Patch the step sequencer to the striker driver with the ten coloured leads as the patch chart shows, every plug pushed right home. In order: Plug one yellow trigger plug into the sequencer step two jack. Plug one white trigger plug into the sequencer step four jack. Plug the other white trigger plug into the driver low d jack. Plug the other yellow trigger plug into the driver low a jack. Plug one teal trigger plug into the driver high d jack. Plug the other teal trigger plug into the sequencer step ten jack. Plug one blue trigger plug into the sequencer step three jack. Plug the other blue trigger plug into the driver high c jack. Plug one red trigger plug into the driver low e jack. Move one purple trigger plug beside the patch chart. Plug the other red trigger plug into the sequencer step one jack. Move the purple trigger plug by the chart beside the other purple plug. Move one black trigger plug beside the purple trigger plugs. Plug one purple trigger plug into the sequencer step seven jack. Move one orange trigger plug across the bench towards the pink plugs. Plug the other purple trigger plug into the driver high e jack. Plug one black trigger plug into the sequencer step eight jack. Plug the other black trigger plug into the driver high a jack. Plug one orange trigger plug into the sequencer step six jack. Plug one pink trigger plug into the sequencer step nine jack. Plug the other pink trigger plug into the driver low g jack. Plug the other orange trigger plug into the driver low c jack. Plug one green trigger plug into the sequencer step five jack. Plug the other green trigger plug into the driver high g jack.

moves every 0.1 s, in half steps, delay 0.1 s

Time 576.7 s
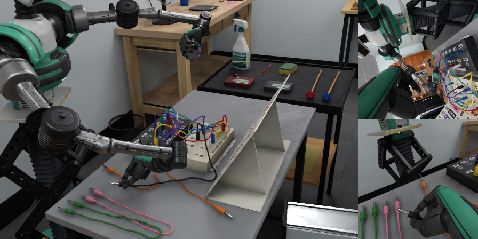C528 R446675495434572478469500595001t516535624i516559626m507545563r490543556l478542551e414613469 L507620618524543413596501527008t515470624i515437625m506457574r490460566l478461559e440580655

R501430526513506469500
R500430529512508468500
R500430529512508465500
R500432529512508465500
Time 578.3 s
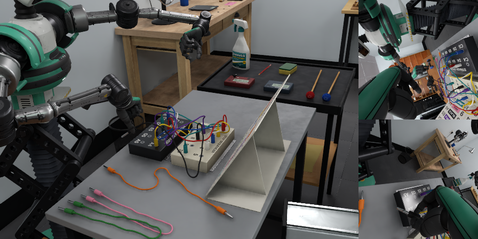C528 R452646530526596506487497599001t516535624i516559626m507545563r490543556l478542551e387593446 L507619618524543413596501527008t515470624i515437625m506457574r490460566l478461559e440580655

R506498554506508462500
R506496554506508462500
R504498555506508462500
R501500555506506462500
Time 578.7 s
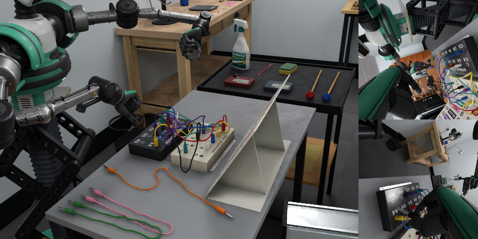C528 R454645542550586507492496600001t516535624i516559626m507545563r490543556l478542551e386595446 L507619618524543413596501527008t515470624i515437625m506457574r490460566l478461559e440580655

R502506552504506463500
R503522544503508466500
R503540532503508469500
R499544520502506474500
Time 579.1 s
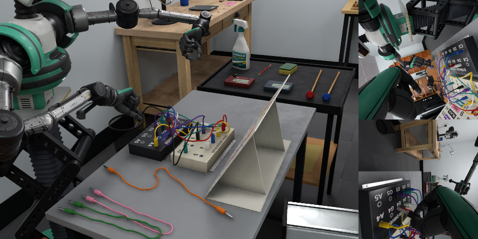C528 R456647552570571507496495600001t516535624i516559626m507545563r490543556l478542551e387604449 L507619618524543413596501527008t515470624i515437625m506457574r490460566l478461559e440580655

R500536510500504483500
R499522503
R500510500501500497500
R500502500
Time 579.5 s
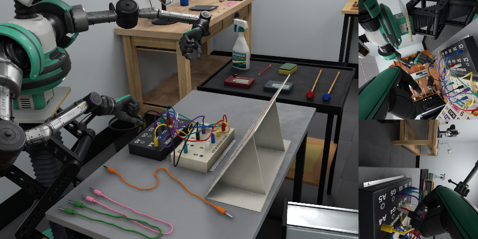C528 R456653554577564505497495600001t516535624i516559626m507545563r490543556l478542551e384612452 L507619618524543413596501527008t515470624i515437625m506457574r490460566l478461559e440580655

hold
hold
hold
hold
R500504500498500489500
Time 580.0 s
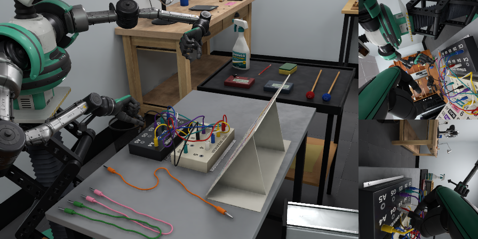C528 R456653554577564506497495600001t516535624i516559626m507545563r490543556l478542551e384612452 L507619618524543413596501527008t515470624i515437625m506457574r490460566l478461559e440580655

R499512503495502482500
R498522504496502481500
R498528501497500485500
R498530501
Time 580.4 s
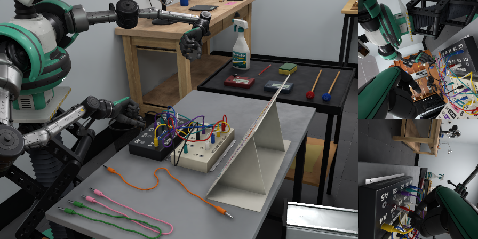C528 R456656554583555503498497600001t516535624i516559626m507545563r490543556l478542551e380617454 L507619618524543413596501527008t515470624i515437625m506457574r490460566l478461559e440580655

R500528500498500497500
R498516501
hold
R500500500
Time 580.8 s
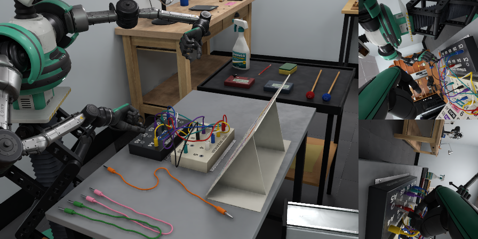C528 R456661554585553503497498600001t516535624i516559626m507545563r490543556l478542551e378619455 L507619618524543413596501527008t515470624i515437625m506457574r490460566l478461559e440580655

hold
hold
R500504500
R497510499
R497512499
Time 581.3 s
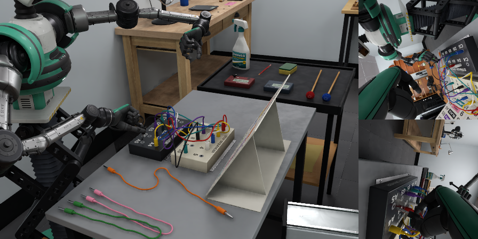C528 R456662554585553503497499600001t516535624i516559626m507545563r490543556l478542551e378619455 L507619618524543413596501527008t515470624i515437625m506457574r490460566l478461559e440580655

R498510501
R500508500
R500508500
hold
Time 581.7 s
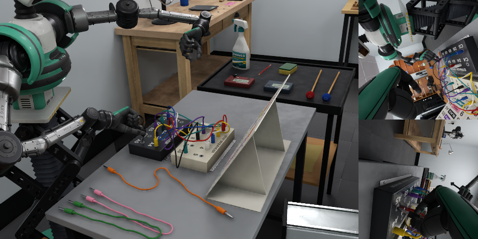C528 R456664554585553503497499600001t516535624i516559626m507545563r490543556l478542551e378620456 L507619618524543413596501527008t515470624i515437625m506457574r490460566l478461559e440580655

hold
hold
R497504499
R493506500
R489506498
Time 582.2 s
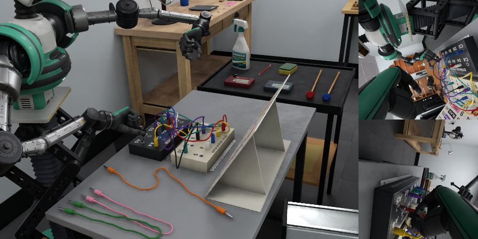C528 R456664554585553503497498600001t515535624i516559626m507545563r490543556l478542551e377621456 L507619618524543413596501527008t515470624i515437625m506457574r490460566l478461559e440580655

R486506497
R488506496
R490500500
R493500500
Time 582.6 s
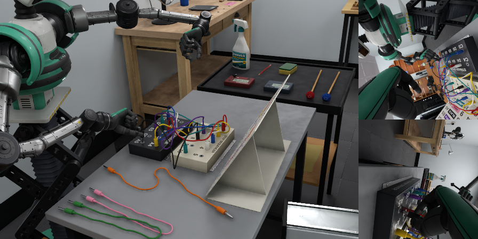C528 R454665554585553503497498600001t516535624i516559626m507545563r490543556l478542551e376621456 L507620618524543413596501527008t515470624i515437625m506457574r490460566l478461559e440580655

hold
hold
hold
hold
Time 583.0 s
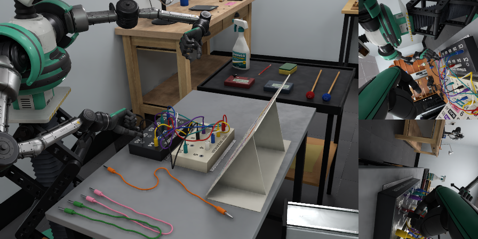C528 R453665554585553503497498600001t516535624i516559626m507545563r490543556l478542551e375621456 L507619618524543413596501527008t515470624i515437625m506457574r490460566l478461559e440580655

hold
R496500501
R494502502
R496506501
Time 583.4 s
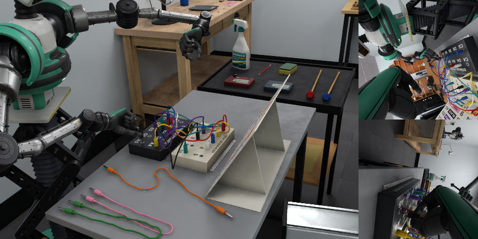C528 R453665554585553503497499600001t516535624i516559626m507545563r490543556l478542551e375621456 L507619618524543413596501527008t515470624i515437625m506457574r490460566l478461559e440580655

R497510499
R497510499
R497512499
R499510498
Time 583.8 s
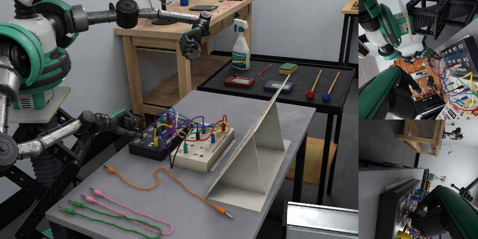C528 R452666554585552503497498600001t514536624i516559626m507545563r490543556l478542551e374621456 L507619618524543413596501527008t515470624i515437625m506457574r490460566l478461559e440580655

R499508498501500502500
hold
hold
R499502498
R497500499
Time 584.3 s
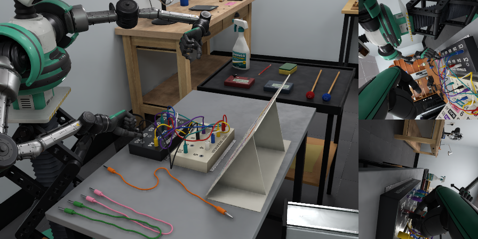C528 R452667554585552504497498600001t513536624i516559626m507545563r490543556l478542551e374622456 L507619618524543413596501527008t515470624i515437625m506457574r490460566l478461559e440580655

R499498498498500501500
R502498499t505514495i503485494r500501500
R502502499498502501500
R502506499
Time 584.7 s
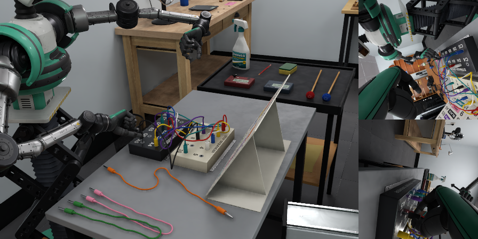C528 R453666554585553503497498600001t515535624i516559626m507545563r490543556l478542551e375621456 L507620618524543413596501527008t515470624i515437625m506457574r490460566l478461559e440580655

R499510498
R499512498
hold
hold
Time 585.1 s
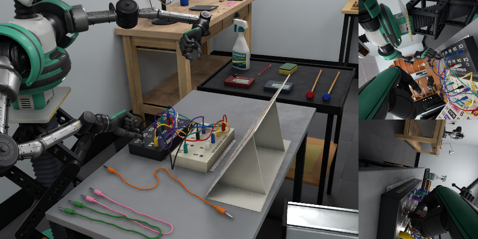C528 R453668554585553502498499600001t515535624i517558625m507545563r490543556l478542551e374622457 L507619618524543413596501527008t515470624i515437625m506457574r490460566l478461559e440580655

hold
R499500498t503511497i501489497
R500500500t501504499i500496499
Rt500499500i500501500
R500498500t500499500
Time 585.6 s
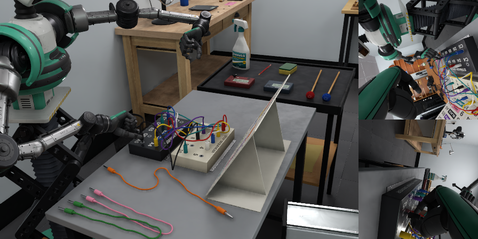C528 R453668554585553502498499600002t515535624i516559626m507545563r490543556l478542551e374622457 L507619618524543413596501527008t515470624i515437625m506457574r490460566l478461559e440580655

R500496500499500506500t500498500i500502500
R502494499497500509500t500498500i500502500
R503492498496500512500
R502494499498500511500m500500502r500499502l500499501
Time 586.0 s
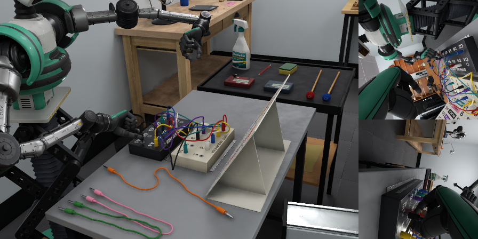C528 R453667554583556502498500600005t515533624i516561626m507545563r490543556l478542551e376621456 L507619618524543413596501527008t515470624i515437625m506457574r490460566l478461559e440580655

R503496501500498507500t500499500r500500503l500500503
R500498500i499500500m500497504r500500504l501498505
Rm500499506r500499504l500499503
Ri499500500m500500504r500499503l501497504
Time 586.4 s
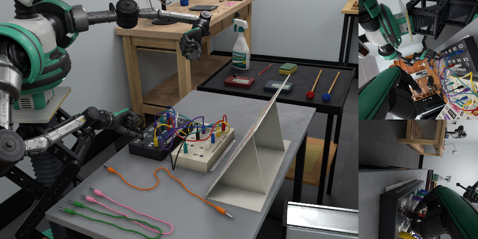C528 R453667554580561502497500600007t515531624i516562626m507544565r490543559l478542554e380619455 L507619618524543413596501527008t515470624i515437625m506457574r490460566l478461559e440580656

Rt500503500i500496500m500501507r500498506l501498505
Rt501505500i501494500l501499504
Ri501493500
Rt500505500i500498499
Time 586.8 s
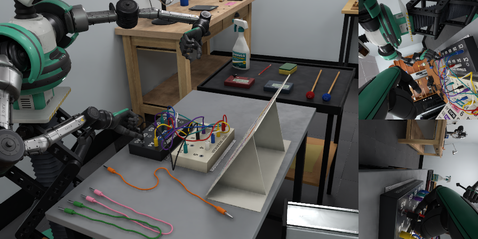C528 R453667554580561502497500600003t515534625i516560626m507544573r490541566l479539559e380619455 L507619618524543413596501527008t515470624i515437625m506457574r490460566l478461559e440580656

Rt501508497i502490496
Rt502522491i504476489m500500498r500500497l500500498
Rt504534483i507464481m500500497l501500497
Rt505536481i507462478m500500497r500500497
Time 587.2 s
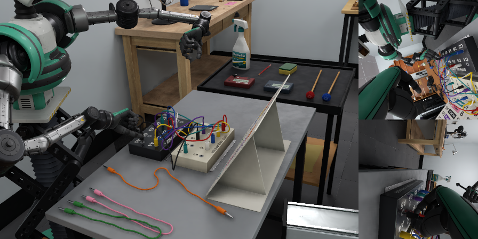C528 R453666554580560502497500600000t515536624i518559626m507544573r490541565l478539559e380619455 L507619618524543413596501527008t515470624i515437625m506457574r490460566l478461559e440580655

Rm500500497r500500497l501501497
Rm500500497r500500497
Rm500500497l500500498
Rt504529486i506469484m500500497r500500497l500500498
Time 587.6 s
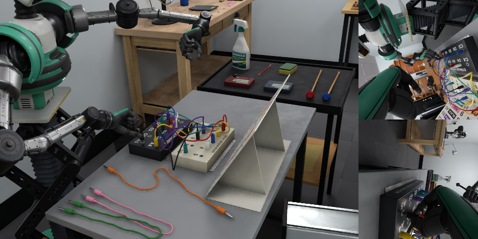C528 R453667554580561502497500600000t515537624i516558625m507544569r490541561l479540555e380619455 L507619618524543413596501527008t515470624i515437625m506457574r490460566l478461559e440580655

Rt503521491i504477490m500500497l500500498
Rt502513496i503485495
Rt500505499i500494499m500500501r500500501l500500501
Rt499500500i499500500m500500502
Rt500499499i499500499
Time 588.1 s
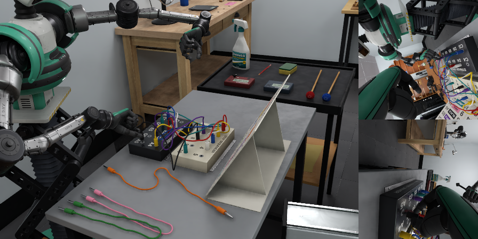C528 R453666554580561502497500600001t515535624i516559626m507544567r490540559l478540554e380619455 L507619618524543413596501527008t515470624i515437625m506457574r490460566l478461559e440580655

Rt500499500i500501499
Rt500498500i500501499
Rt500496500i499502499
Rt500497500i499502500
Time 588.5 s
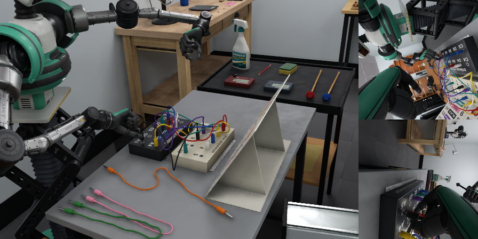C528 R453667554580561502497500600004t515533624i516561626m507544568r490540560l478540554e380619455 L507619618524543413596501527008t515470624i515437625m506457574r490460566l478461559e440580655

Ri499502500
Ri500501500m500500502r500500502l501500501
Rm500499503r500500503l500500502
Rm500499504r500501503
Rr500500503l500500502
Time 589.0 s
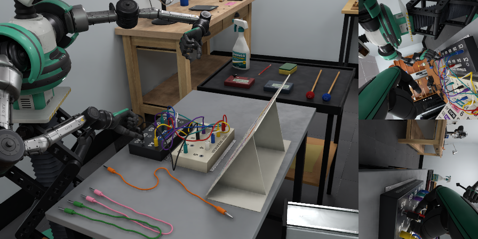C528 R453667554580561502497500600007t515531624i515563625m507543570r490540562l478540556e380619455 L507619618524543413596501527008t515470624i515437625m506457574r490460566l478461559e440580655

Rm499500502
Rm499500502r500500502l500500502
R497500499r500500502
R500500500500502500500m500501502
R503500501m500501501l501500501
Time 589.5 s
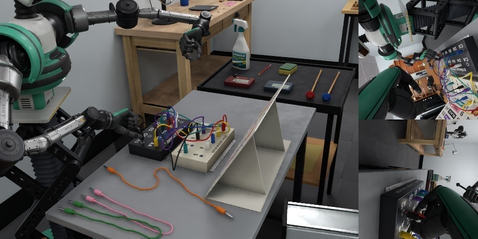C528 R453667554580561502497500600007t515531624i515563625m506543573r490541566l478540558e379619455 L507619618524543413596501527008t515470624i515437625m506457574r490460566l478461559e440580655

R503500501500502500500
hold
Rl500499501
hold
Rt500502500i500498500
Rt500504500i500496500
Rt500504500i500496500
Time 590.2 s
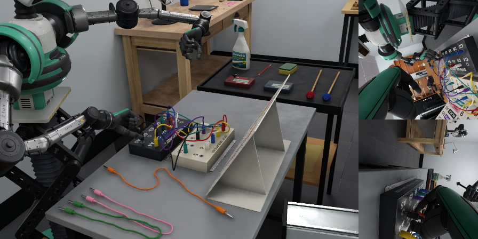C528 R453667554580560501499500600007t515532624i516563625m506544574r490540566l479539560e379620456 L507619618524543413596501527008t515470624i515437625m506457574r490460566l478461559e440580655

Rt500504500i500495500
Rt500504500i500501500
Rt500507498i501492498r500500499l500500499
Rt502521492i504478491m500500497r500500497l501501498
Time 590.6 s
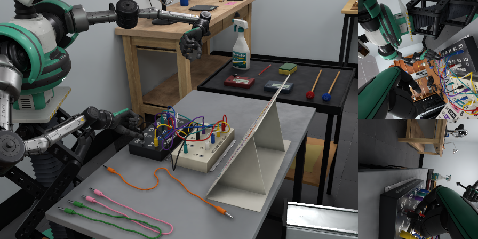C528 R453667554580560501499500600003t515534625i515561626m506544574r490540566l479539560e379620456 L507619618524543413596501527008t515470624i515437625m506457574r490460566l478461559e440580655

Rt504532484i507466482l501500497
Rt505535481i508464479m500500497r500500497l501501497
Rt505535481i508464479m500500497r500500497
Rm500500497r500500497l501500498
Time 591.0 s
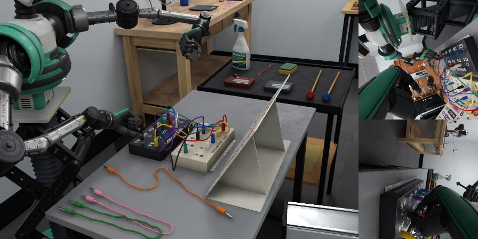C528 R453667554580560501499500600000t515537624i516559625m506544571r490540563l479539557e379620456 L507619618524543413596501527008t515470624i515437625m506457574r490460566l478461559e440580655

Rm500500497r500500497l500500498
Rm500500497r500500497l500500498
Rt503527488i506471486
Rt501509497i502490497m500500501r500500501l501500500
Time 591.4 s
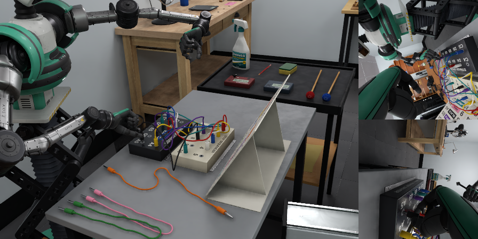C528 R453667554580560501499500600000t515537624i516559625m506544568r490540559l479540554e379620456 L507619618524543413596501527008t515470624i515437625m506457574r490460566l478461559e440580655

Rt500499500i500501500l500500501
Rt500499500i500501500
Rt500499500i499501500l500500501
Rt500498500i499502500
hold
Rt500498499i500502499
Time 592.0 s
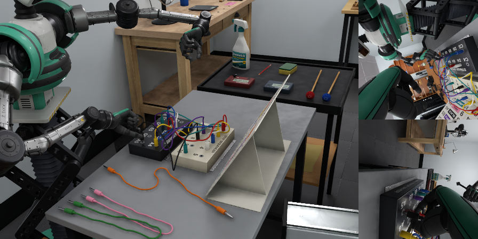C528 R453667554580561501499500600004t515534624i515562626m506544569r491540561l479540555e379620456 L507619618524543413596501527008t515470624i515437625m506457574r490460566l478461559e440580655

hold
Rt500498500i500499500m500500502r500500502l500500502
Rt500498501i500500501l500499502
Rm500500502l500499503
Rm500500502r500500502l500500502
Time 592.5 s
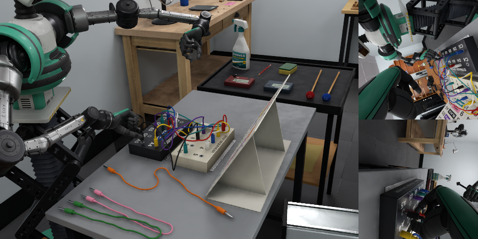C528 R454667554580560501499500600007t515531624i515563626m506544571r491540563l479539557e379620456 L507619618524543413596501527008t515470624i515437625m506457574r490460566l478461559e440580655

Rm500500502l500500502
Rm500500502r499500502
Rr499500502
Rm500500501
R497500499r500500501
R500500500
R504498499499500498500
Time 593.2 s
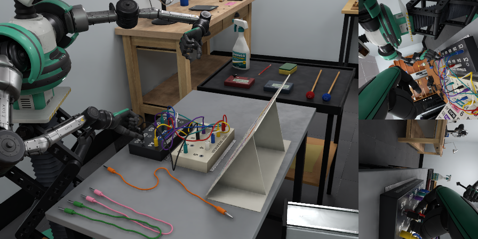C528 R453667554580560501499500600008t515531624i515563626m506544574r490540566l478539559e379620456 L507619618524543413596501527008t515470624i515437625m506457574r490460566l478461559e440580655

R506498501
hold
hold
hold
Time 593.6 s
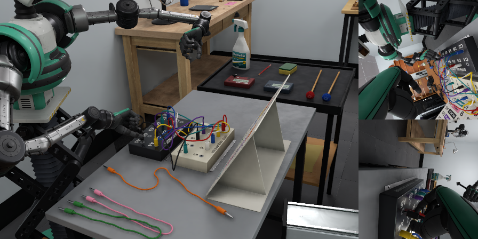C528 R454667554580560501499501600008t515531624i515563626m506544574r490540566l478539559e380620456 L507619618524543413596501527008t515470624i515437625m506457574r490460566l478461559e440580655

Rt500505500i500493500
hold
Rt500505500i501493499
Rt500501500
Rt501515495i503482493m500499499r500500499l501500499
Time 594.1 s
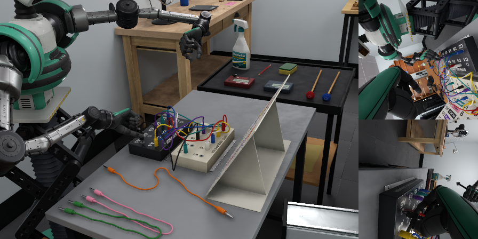C528 R454667554580560501499500600003t515534625i516559626m506544574r490540566l478539559e380620456 L507619618524543413596501527008t515470624i515437625m506457574r490460566l478461559e440580655

Rt503529487i506469485m500500497r500500497l501500497
Rt505538480i508461478
Rm500500497r500500497
Ri508462478m500500497r500500497l501501497
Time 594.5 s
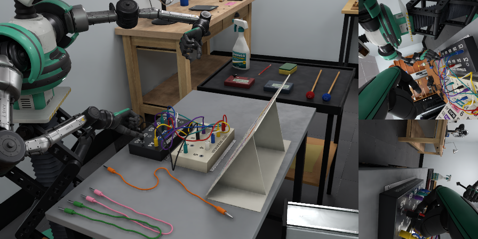C528 R454667554580560501499500600000t515536624i516558626m507544571r490540563l479539557e380620456 L507619618524543413596501527008t515470624i515437625m506457574r490460566l478461559e440580656

Rt504535481i508461477m500500497
Rm500500497r500500497
Rm500500497r500501497l500500498
hold
R499504498m500500497r500501498l500500498
R499508498
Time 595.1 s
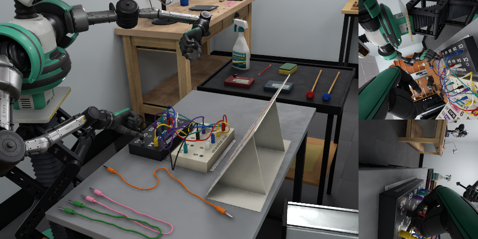C528 R454667554580560501499500600000t515537624i516558626m507544566r490541558l479540553e380620456 L507619618524543413596501527008t515470624i515437625m506457574r490460566l478461559e440580655

R499514498
R499518498t505534482m500501498r500501499l500501499
R499522498
R499526498
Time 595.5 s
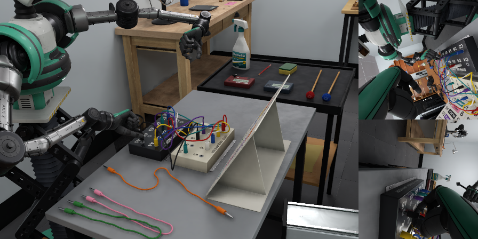C528 R454668555581559501498500600000t514537624i516558626m507545564r490541557l479540551e379621457 L507619618524543413596501527008t515470624i515437625m506457574r490460566l478461559e440580655

R501528497t507534482r499501499l500501499
R499526496
R498522497
hold
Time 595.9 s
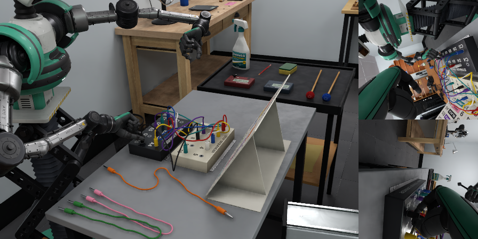C528 R454670555581559502498500600000t513537624i516558626m507545563r490542556l478541551e378622457 L507619618524543413596501527008t515470624i515437625m506457574r490460566l478461559e440580655

R498518497498500504500
hold
hold
R499508498t503519493i504479492
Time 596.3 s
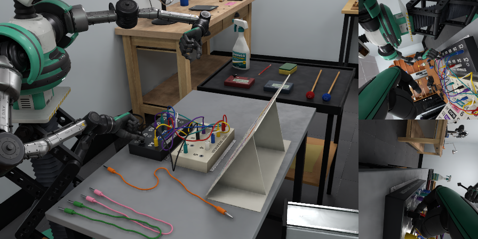C528 R454671555581559502498500600000t513537623i516558626m507545563r490542556l478542551e378622457 L506619618524543413596501527008t515470624i515437625m506457574r490460566l478461559e440580655

R499502498t500501500i500499500
R497502499t499499500i499501500
R497500499t499498499i497501499
R493492500t500498499i499501499
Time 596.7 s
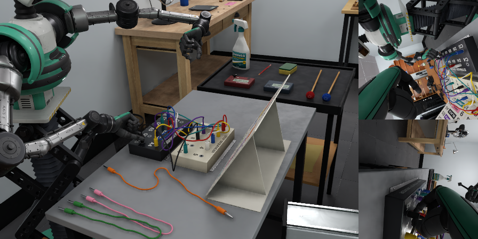C528 R454670554580560501498500600003t512535624i516561627m507545563r490542556l478542551e379622457 L507620618524543413596501527008t515470624i515437625m506457574r490460566l478461559e440580656

R487482499t501498499i500502499
R480470499499500506500t501496500i499504499m500498503r500500503l500499503
R478460496500500514500t502497501i500503500m500499504r500499504
R487452492500500532500i500501500m500499508r501497504l501498506
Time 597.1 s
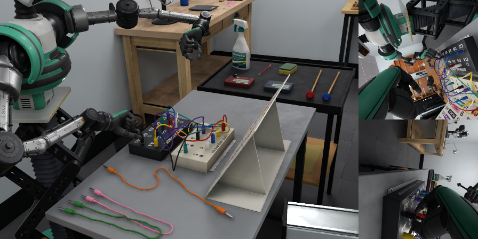C528 R451667554579561501498501600006t513533623i515563625m507545563r490542557l478541551e379620456 L507619618524543413596501527008t515470624i515437625m506457574r490460566l478461559e440580656

R497450488498500547500m500501505r500499505l501499503
R503448486498500557500m500500503
R504450485497502560500m499500502r500500504l500500502
R506454477499506559500t501500500m499500502r500500502
